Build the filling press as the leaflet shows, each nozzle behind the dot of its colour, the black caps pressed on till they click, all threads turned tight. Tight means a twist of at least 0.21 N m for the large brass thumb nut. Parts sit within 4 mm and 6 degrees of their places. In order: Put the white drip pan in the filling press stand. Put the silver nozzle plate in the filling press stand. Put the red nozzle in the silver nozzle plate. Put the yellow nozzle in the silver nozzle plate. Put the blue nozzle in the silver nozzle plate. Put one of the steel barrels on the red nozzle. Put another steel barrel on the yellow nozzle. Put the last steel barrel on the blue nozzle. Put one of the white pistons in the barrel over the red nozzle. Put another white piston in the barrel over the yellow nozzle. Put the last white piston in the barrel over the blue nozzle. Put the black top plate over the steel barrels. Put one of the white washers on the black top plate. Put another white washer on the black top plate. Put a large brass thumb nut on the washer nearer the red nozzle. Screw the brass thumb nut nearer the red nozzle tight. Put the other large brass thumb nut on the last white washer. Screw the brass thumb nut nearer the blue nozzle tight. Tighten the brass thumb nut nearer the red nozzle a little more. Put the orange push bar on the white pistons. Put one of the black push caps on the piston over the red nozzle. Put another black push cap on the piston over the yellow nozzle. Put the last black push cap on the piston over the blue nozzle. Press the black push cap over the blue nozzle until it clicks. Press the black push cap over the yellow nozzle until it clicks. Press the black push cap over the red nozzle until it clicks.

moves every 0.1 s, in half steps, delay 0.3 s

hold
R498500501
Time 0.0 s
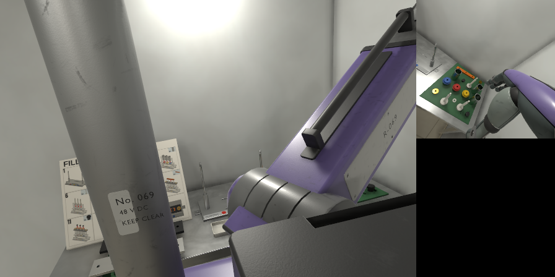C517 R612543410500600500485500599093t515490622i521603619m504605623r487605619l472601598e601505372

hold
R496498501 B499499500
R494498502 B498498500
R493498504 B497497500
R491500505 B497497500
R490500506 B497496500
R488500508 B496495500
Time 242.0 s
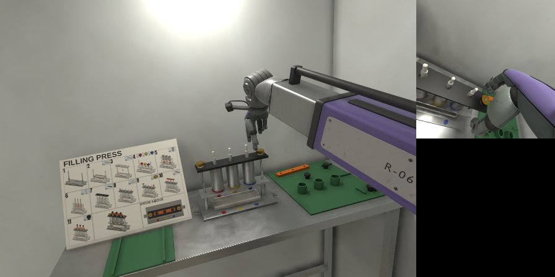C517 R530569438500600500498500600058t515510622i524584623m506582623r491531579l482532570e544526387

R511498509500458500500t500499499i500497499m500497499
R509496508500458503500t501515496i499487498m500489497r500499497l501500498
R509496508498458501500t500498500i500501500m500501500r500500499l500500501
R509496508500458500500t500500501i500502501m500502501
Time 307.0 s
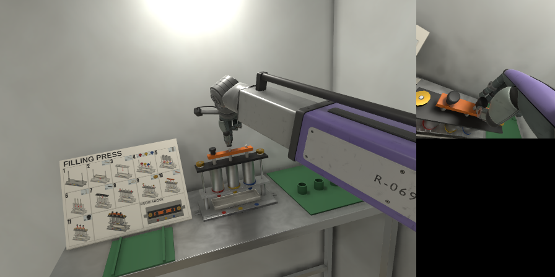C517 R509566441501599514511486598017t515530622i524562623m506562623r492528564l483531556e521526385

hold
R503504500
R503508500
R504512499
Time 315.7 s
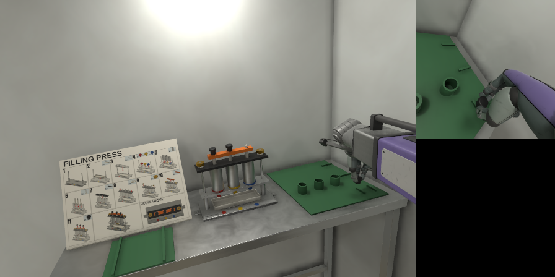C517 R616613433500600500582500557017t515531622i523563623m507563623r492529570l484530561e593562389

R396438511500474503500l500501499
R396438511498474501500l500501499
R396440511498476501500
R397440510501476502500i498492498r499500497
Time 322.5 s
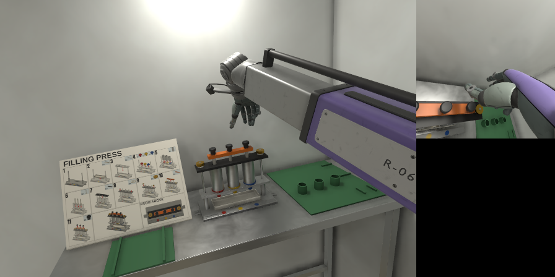C517 R525557443500600500536500593042t571571598i526628605m505628615r484591619l472563601e528514394

Rt497494505i493479517m499482512r500497502
Rt494479513i490448527m499439518r501460521l502483512
Rt482466513i493425521m500409498r505415511l509449514
Rt470456503i498432507m502415472r507406484l517428497
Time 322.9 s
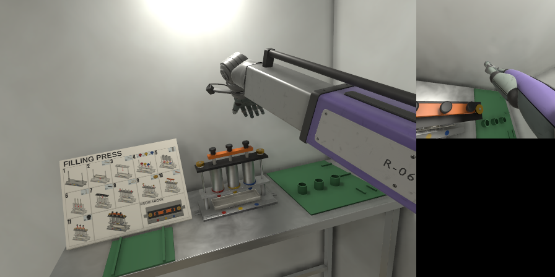C517 R525557443500600500536500593023t559602574i526636597m505642605r483639596l459615587e528514394

Rt470461494i500459498m504451470r507431463l518435474
Rt481475494m503484482
Rt490488496i500495499m500494492l509489482
Ri500499500m500497493r501499497l502498495
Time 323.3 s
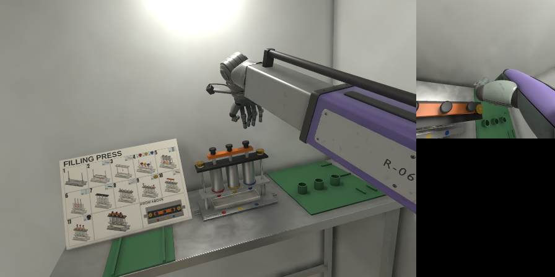C517 R525557443500600500536500593000t537564586i518560622m505547603r489549604l464552597e528514394

R502508499t497499499i500498499r500499497l501499498
R503528497t499499498l501499498
R503546497t499499499
R504556499i500498500
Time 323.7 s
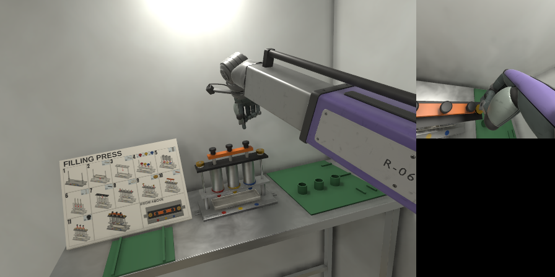C517 R525557443500600500536500593000t522546581i517552620m506537588r491532580l481533573e528515394

R503550500i500497499l500500499
R503538500i500498500
R503526497i500501500
R503526497i500502501
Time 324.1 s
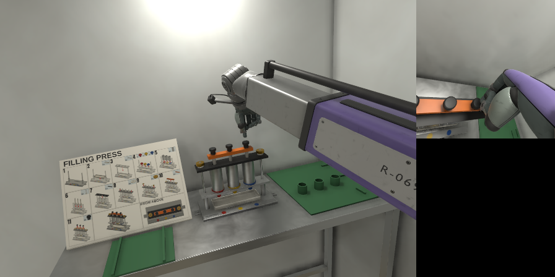C517 R525566443500600500536500593000t522545580i518550619m506537587r491531578l481532571e529521394

R502528499497500500500i499505502
Ri499506502
R500528497
hold
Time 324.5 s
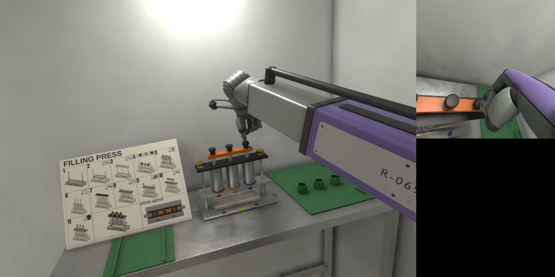C517 R525569443500600501536499593000t522544580i519543617m506537587r491531578l480532571e529525394

Ri498508503
R500526497i498509503
R500512497i498510503
R496498495i498512504
R481484493
R461476492i498510503
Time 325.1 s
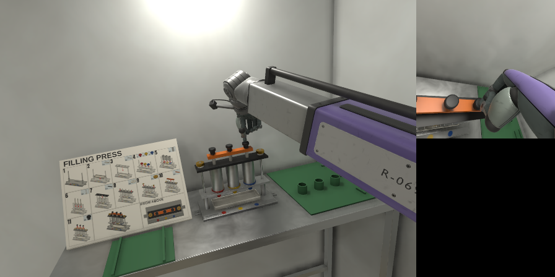C517 R525569443499600501536499593000t522544580i519543617m506537587r491531578l480532571e529525394

R439478487i500502500
R427490484i501496499
R443508486
R468520491
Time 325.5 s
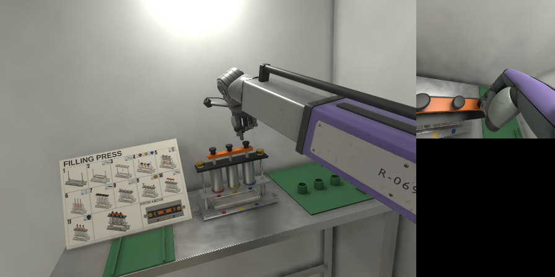C517 R518566442500600500536500593000t522545580i517556621m506537587r491531578l480532571e523522393

R489524496i500497499
R499524498
R502526499
R502530499
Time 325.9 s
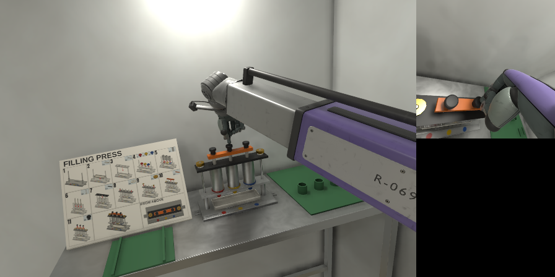C517 R510568440500600500536500593000t522545580i518551620m506537587r491531578l480532571e516523392

R500530497i499503501
hold
R500500503500500500500i499505502
Ri499506502
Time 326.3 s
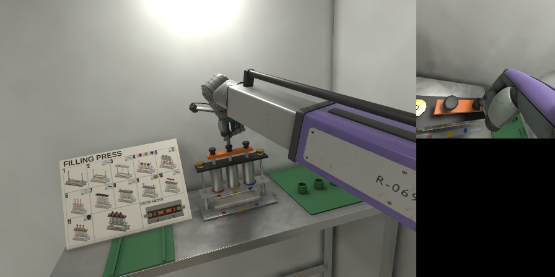C517 R510568441500600501536499593000t522545580i518546618m506537587r491531578l480532571e516525392

hold
hold
Ri499504501
R499496498
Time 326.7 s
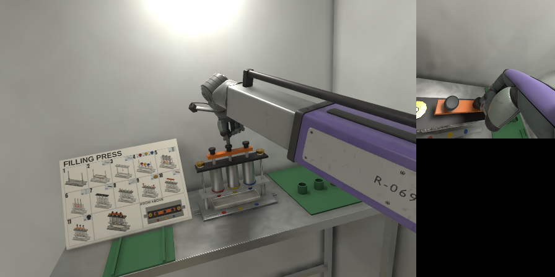C517 R509568441500600502536499593000t522545580i518549619m506537587r491531578l480532571e516524392

R492484497
R471480491
R442484485497500500500i500498500
R428500481
R439514484497498500500
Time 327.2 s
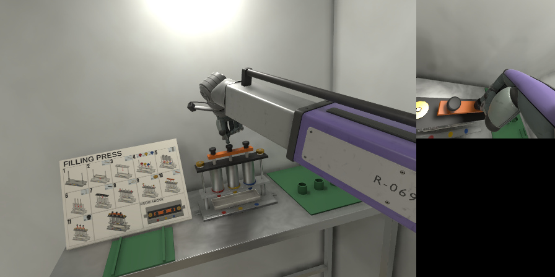C517 R508567441500600501536499593000t522545580i517552620m506537587r491531578l480532571e515524392

R463522487i500499500
R486522493i500499500
R497524497
R502530499
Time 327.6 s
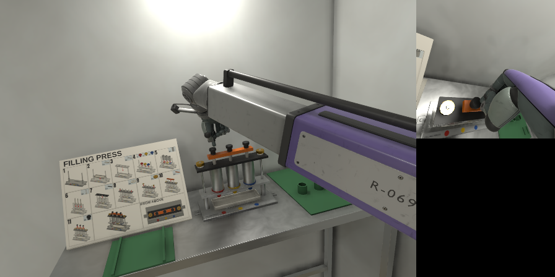C517 R496568438500600500536500593000t522545580i518550619m506537587r491531578l480532571e504523391

R500532497
R500500503500500500500i499503501
Ri499504501
Ri499504501
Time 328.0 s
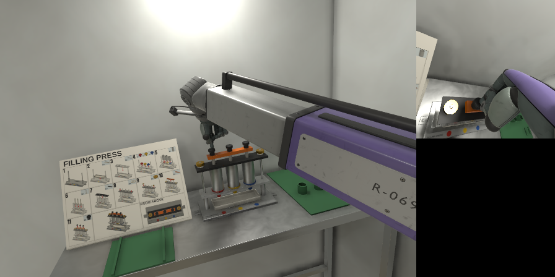C517 R495568438500600501536499593000t522544580i518547618m506537587r491531578l480532571e503524390

R503502497
hold
hold
R506494500
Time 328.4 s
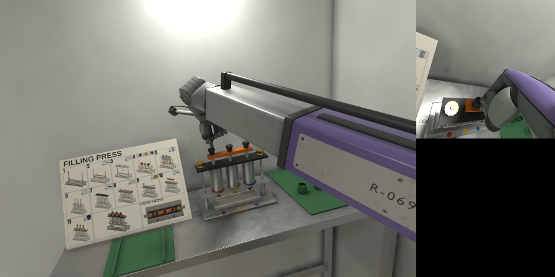C517 R495568438500600501536499593000t522545580i518549619m506537587r491531578l480532571e503524390

R510482502
R531470505
R560468508i500499500
R587470512
R597472514
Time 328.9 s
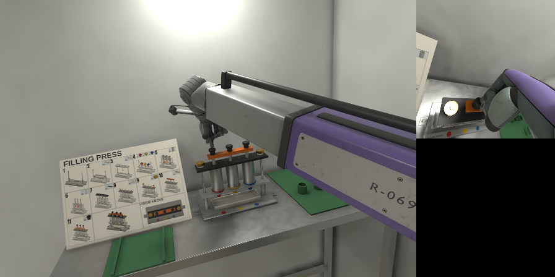C517 R495567438500600501536499593000t522545580i517551620m506537587r491531578l480532571e503523390

R597474514497500500500i500499500
R591476513
R577480512
R555484508
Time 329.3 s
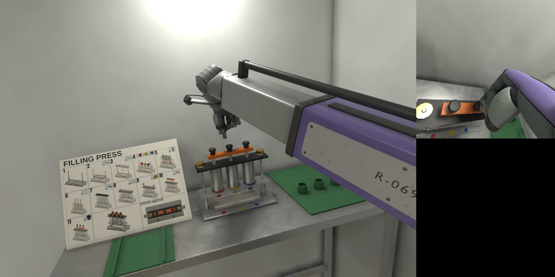C517 R511561441500600500536500593000t522545580i518550619m506537587r491531578l480532571e519517393

R532490504
hold
hold
hold
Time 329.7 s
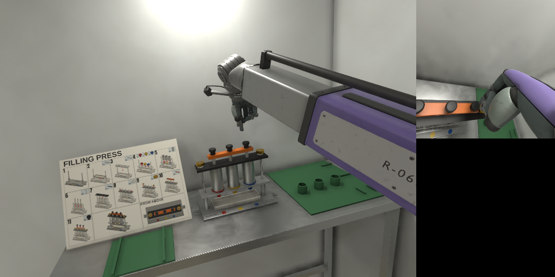C517 R524558443500600499535501593000t522545580i518550619m506537587r491531578l480532571e529515394

hold
Rt499500507i499509502m500502505r500500502
Rt497489528i499527504m499512520r499505517l499502507
Rt495464540i501543502m498539534r497526537l496515525
Rt495452534i503540499m498561531r497553541l492542534
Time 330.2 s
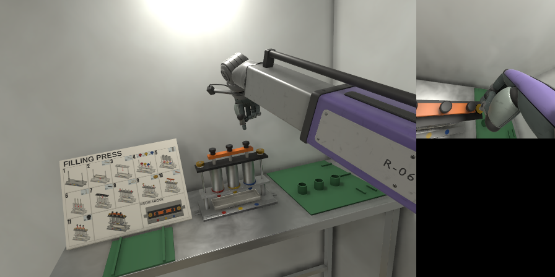C517 R525557443500600499536501593000t522545580i518550619m506537587r491531578l480532571e529515394

Rt496454517i505530496m499554517r498565525l493560523
Rt498473503r500545508l496551507
Rt499488499i502507498m500514499r500525498l499532494
Rr500510498l500515494
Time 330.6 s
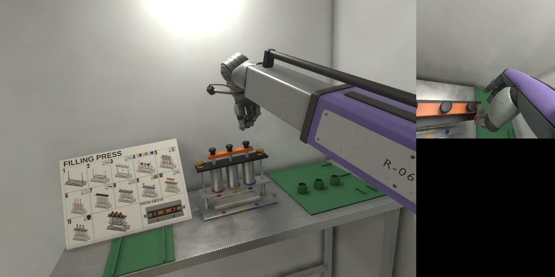C517 R525557443500600499536501593063t516509622i519593622m504582623r488565619l475556602e529515394

Rr499508498
hold
hold
hold
